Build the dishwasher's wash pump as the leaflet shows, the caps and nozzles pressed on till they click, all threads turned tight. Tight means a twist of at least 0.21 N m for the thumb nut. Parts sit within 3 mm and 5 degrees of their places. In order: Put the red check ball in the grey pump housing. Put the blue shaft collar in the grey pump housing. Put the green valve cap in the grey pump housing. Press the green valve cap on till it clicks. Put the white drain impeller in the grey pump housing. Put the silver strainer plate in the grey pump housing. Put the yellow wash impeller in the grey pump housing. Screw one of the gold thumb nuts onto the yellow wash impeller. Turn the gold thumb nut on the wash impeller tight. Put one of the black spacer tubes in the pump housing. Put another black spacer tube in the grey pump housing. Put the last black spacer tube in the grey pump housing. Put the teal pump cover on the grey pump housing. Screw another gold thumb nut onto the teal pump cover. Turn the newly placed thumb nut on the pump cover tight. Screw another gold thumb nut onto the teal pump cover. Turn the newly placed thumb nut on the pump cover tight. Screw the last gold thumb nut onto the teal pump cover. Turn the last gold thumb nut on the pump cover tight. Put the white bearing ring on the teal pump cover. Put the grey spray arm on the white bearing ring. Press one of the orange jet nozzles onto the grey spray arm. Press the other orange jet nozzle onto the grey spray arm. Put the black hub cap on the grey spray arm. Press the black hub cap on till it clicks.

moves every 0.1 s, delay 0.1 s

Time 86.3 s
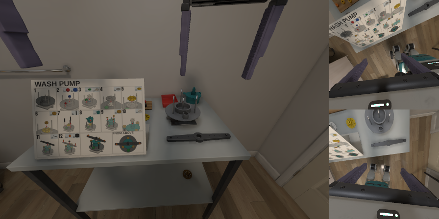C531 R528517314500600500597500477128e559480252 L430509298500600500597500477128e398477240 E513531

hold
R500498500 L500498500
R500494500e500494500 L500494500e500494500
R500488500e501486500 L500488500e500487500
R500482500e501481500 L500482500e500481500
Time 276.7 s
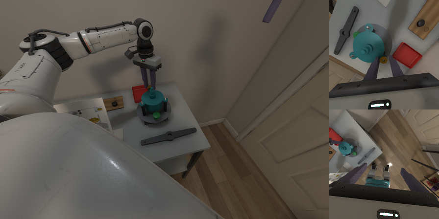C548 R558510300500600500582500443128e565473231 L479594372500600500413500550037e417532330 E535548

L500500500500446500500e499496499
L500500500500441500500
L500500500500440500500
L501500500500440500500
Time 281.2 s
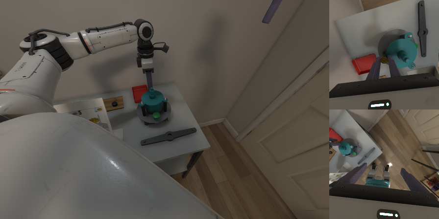C548 R558510300500600500582500443128e564473231 L479594372500600500504500400027e417532330 E535548

L499500500500560500500
L499500500500560500500
L499500501500560500500e499499499
L499500501500559500500
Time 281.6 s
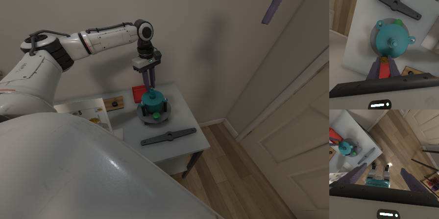C548 R558511300500600500582500443128e565473231 L479594372500600500424500435027e417533330 E535548

L499500501500559500500
L499500501501560500500
L499500501501558500510e500497500
L499500501500547500500
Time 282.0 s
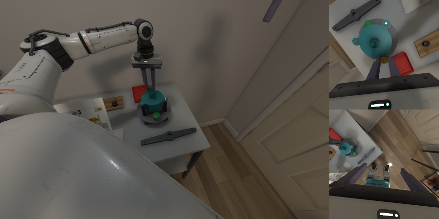C548 R558510300500600500582500443128e564473231 L479594372500600500402500518027e417532330 E535548

L499500501500532500500
L500500500500506500500
L501500500500481500500
L501500500500460500500
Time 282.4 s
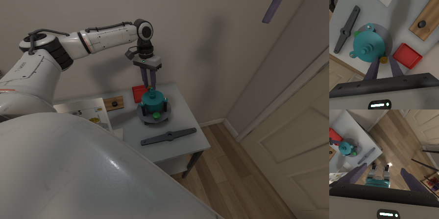C548 R558510300500600500582500443128e565473231 L479594372500600500411500546037e417532330 E535548

L500500500500446500500
L500500500500441500500e500499500
L500500500500440500500
L500500500500440500500
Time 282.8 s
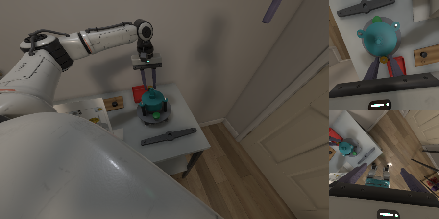C548 R558510300500600500582500443128e565473231 L479594372500600500405500469037e417532330 E535548

L500500500500440500500e500499500
L500500500500440500500
L500500500500441500500
L500500500500441500500e501496500
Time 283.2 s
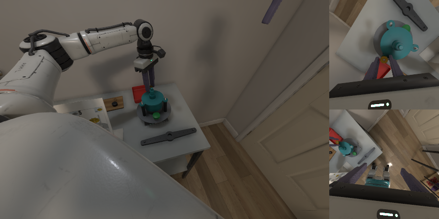C548 R558511300500600500582500443128e565473231 L479595372500600500465500406037e416532330 E535548

L500500500499440500500
L500499500499440500500
L500500499500440500500
L500500500500440500500
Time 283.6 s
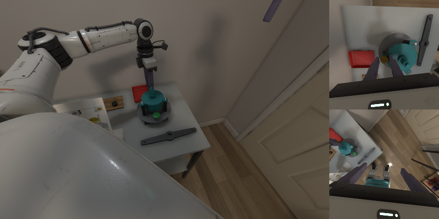C548 R558510300500600500582500443128e564473231 L479594372500600500552500414037e417531330 E535548

L500500500500440500500e500499500
L500501500500440500500
L500500500500441500500
L500500500500441500500e499498499
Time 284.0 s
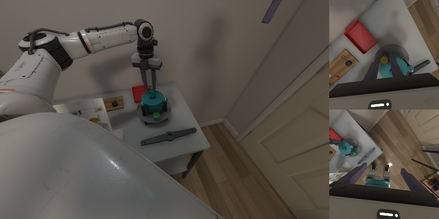C548 R558510300500600500582500443128e564473231 L479594372500600500599500487037e417532330 E535548

L500500500500440500500
L500500500500440499500
L500500500500440499500e498498499
L500500500500440500500
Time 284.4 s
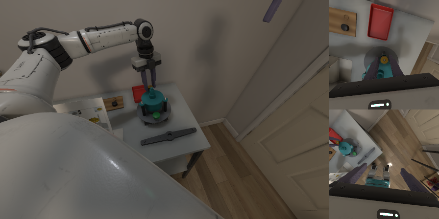C548 R558510300500600500582500443128e564473231 L479594372500600500572500570037e417531330 E535548

L500500500500442500477
L500501500500453500500
L500500500500466500500
L500499500500482500500
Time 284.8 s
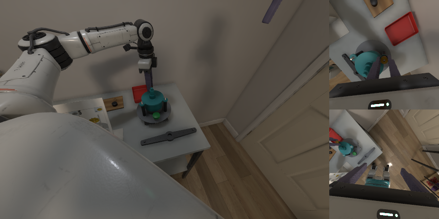C548 R558510300500600500582500443128e565473231 L479595372500600500503500600026e417531330 E535548

L500499500500494499500
hold
L500499500500500500500
hold
hold
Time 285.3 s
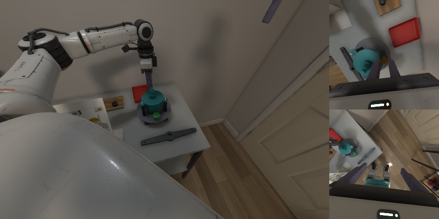C548 R558510300500600500582500443128e565473231 L479595372500600500493500600025e417532330 E535548

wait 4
L500498500500513500500
L500498500500527500500e499497499
L500498500500542500500
L500499500500553500500
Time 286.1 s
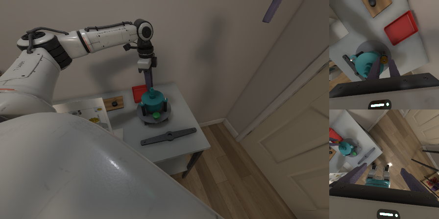C548 R558510300500600500582500443128e564473231 L479594372500600500520500598025e417531330 E535548

L500499500500559500500
L500499500500560500500e500499500
L500499500500560500500
L500499499500560500500
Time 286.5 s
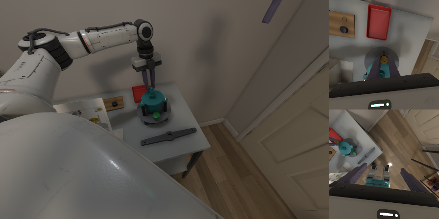C548 R558511300500600500582500443128e564473231 L479595372500600500588500547025e417532330 E535548

L499499499500560500500e500500500
L499499499500560500500
L499499499500559500500
L499499499500559500500e500499500
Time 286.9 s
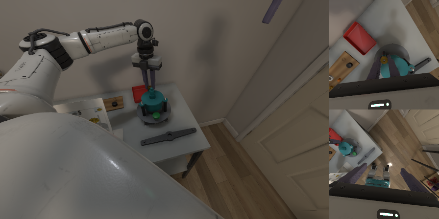C548 R558511300500600500582500443128e564473231 L479595372500600500592500460025e417532330 E535548

L499499499500560500500
L499499500500560500500
L498499500500560500500e499498499
L498499500500560500500
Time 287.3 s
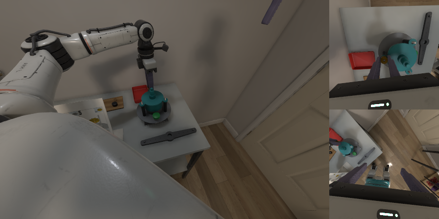C548 R558511300500600500582500443128e565473231 L479595372500600500526500404025e417532330 E535548

L498499500500560500500
L498499500500560500500
L498499501500559500500
L498499501500559500500e500498500
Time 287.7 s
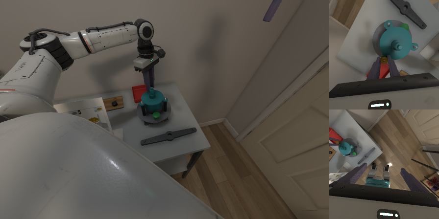C548 R558510300500600500582500443128e564473231 L479594371500600500441500420025e417532330 E535548

L498499501500560500500
L499499501500560500500
L499499501500560500500
L499499501500558500512e499497499
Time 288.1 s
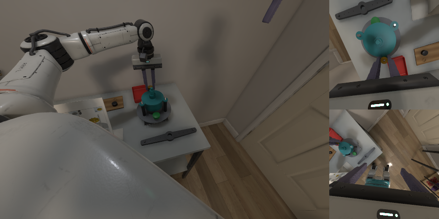C548 R558510300500600500582500443128e564473231 L479595371500600500400500496025e417532330 E535548

L499499501500547500500
L499499501500532500500
L500499500500506500500
L500500500500480500500
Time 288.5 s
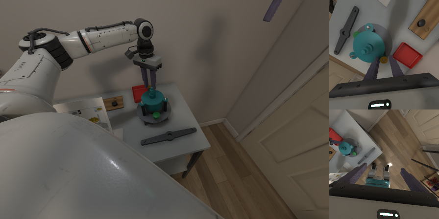C548 R558510300500600500582500443128e564473231 L479594372500600500415500553037e417532330 E535548

L500500500500459500500
L500501500500446500500
L500501500500441500500e500499500
L500500500500441500500
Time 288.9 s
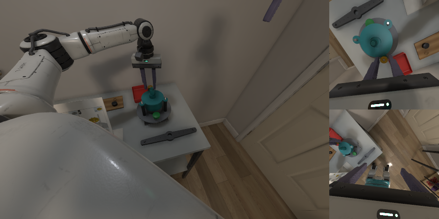C548 R558510300500600500582500443128e564473231 L479594372500600500400500491037e417532330 E535548

L500499500500441500500
L500500500500440500500e499497499
L500500500500440500500
L500500500500440500500
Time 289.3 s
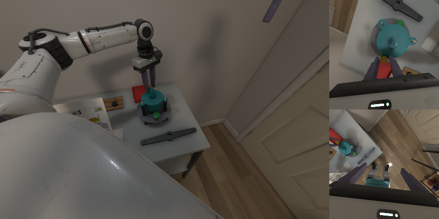C548 R558510300500600500582500443128e564473231 L479594372500600500445500416037e417532330 E535548

L500500500500440500500
L500500500500440500500
L500500500500440500500e500498500
L500500500500440500500
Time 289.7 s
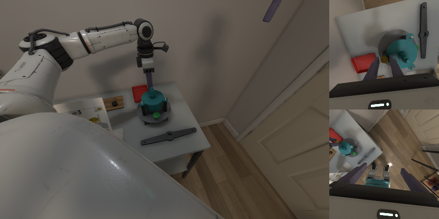C548 R558510300500600500582500443128e564473231 L479594372500600500531500405037e417532330 E535548

L500500500500441500500
L500501499500441500500e499498499
L500500500500440499500
L500499500500440499500
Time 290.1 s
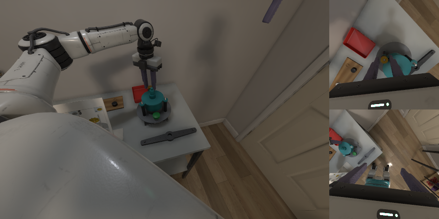C548 R558510300500600500582500443128e565473231 L479594372500600500594500465037e417531330 E535548

L500500500499440500500
L500500500499440500500e502498501
L500500500500440500500
L500500500500440500500
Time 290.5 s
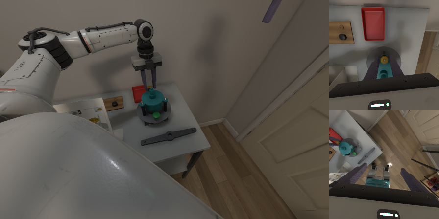C548 R558510300500600500582500443128e564473231 L479594372500600500585500552037e417531330 E535548

L500500500500440500500
L500500500500443500477e499496499
L500500500500453500500
L500499500500466500500
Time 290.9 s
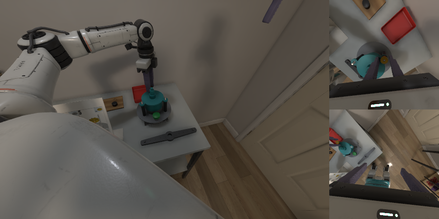C548 R558510300500600500582500443128e565473231 L479594372500600500516500599037e417531330 E535548

L500500500500482500500
L500500500500494500500
hold
hold
